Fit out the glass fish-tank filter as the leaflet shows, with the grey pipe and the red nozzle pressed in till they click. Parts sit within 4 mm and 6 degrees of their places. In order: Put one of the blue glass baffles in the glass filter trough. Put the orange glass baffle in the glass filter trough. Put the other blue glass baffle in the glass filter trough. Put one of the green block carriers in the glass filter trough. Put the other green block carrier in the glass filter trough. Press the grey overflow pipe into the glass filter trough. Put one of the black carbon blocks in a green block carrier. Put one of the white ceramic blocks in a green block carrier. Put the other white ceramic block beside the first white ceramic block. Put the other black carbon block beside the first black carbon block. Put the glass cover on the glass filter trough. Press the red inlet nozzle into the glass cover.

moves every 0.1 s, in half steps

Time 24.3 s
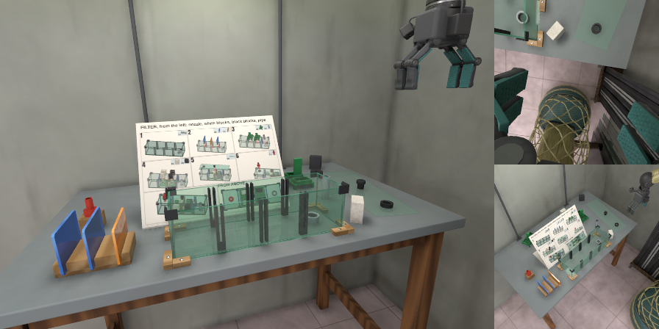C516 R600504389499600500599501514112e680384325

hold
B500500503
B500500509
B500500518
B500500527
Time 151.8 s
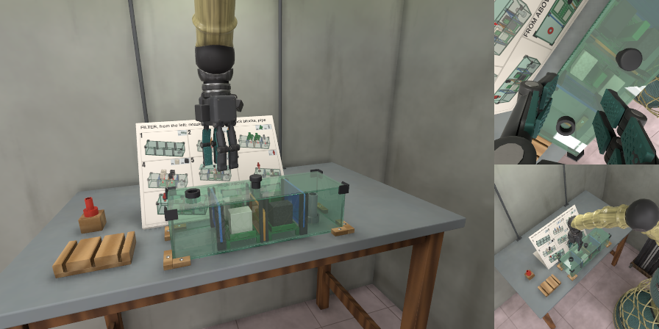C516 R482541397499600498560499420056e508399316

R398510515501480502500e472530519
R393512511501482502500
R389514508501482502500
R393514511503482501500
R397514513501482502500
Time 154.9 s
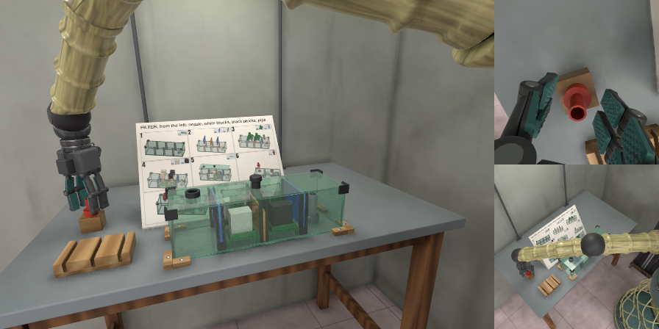C516 R396570408500600500595500468056e476455338

R500500500500500500460
R500500500500500500460
R500498500500500500462
hold
R500504500
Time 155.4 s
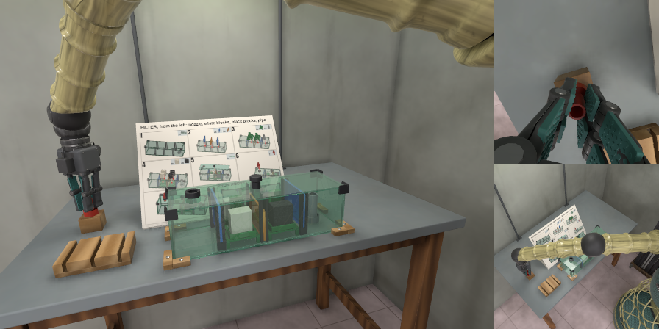C516 R396569408500600500595500468014e476454338

hold
hold
R500480500
R502454499
R505440497
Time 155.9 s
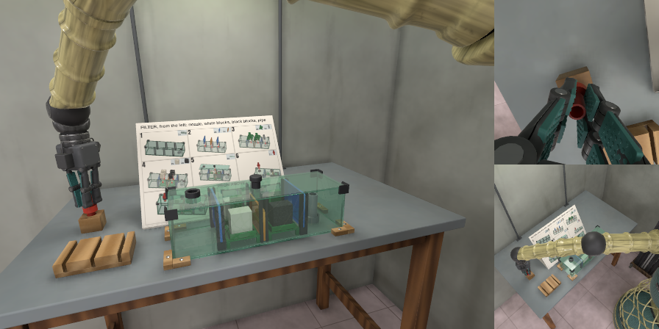C516 R396565408500600500595500468013e477451337

R515444494e510462481
R539448487
R565452481
R583450476
R588452473
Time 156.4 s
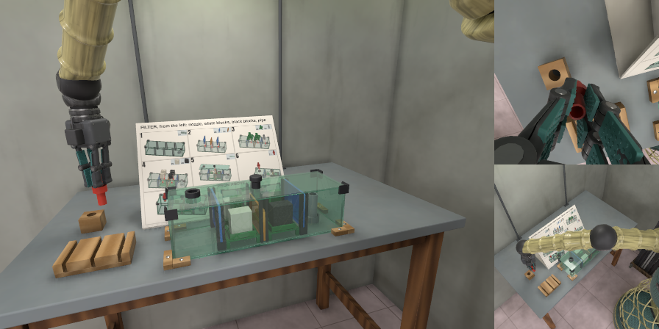C516 R409551404499600500595501468013e484433330

R590458472
R590462472
R591464471e543434462
R593466470e544438461
R593468470
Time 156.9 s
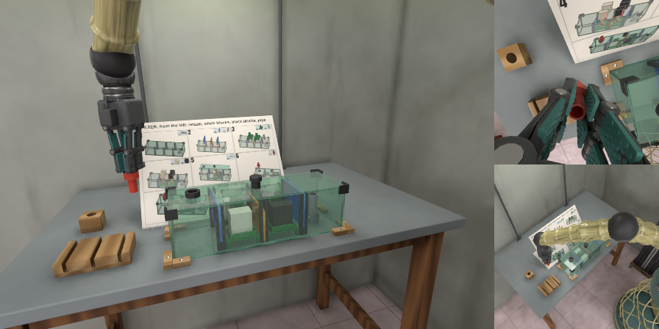C516 R432541397499600500595501468013e496412319

R592468472
R594470471
R594474471
R590478472
R585484475
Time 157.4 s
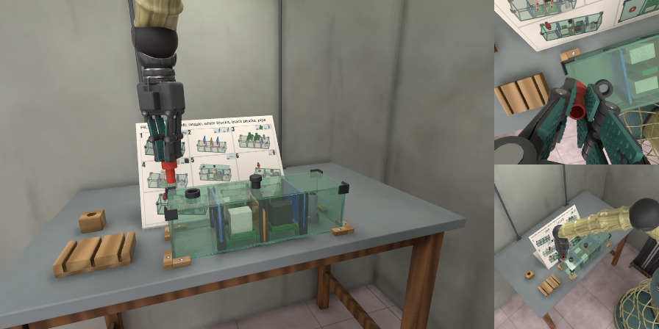C516 R460533388499600500595501468013e511397312

R565494481
R541504488e515488489
R519506494e502498492
hold
hold
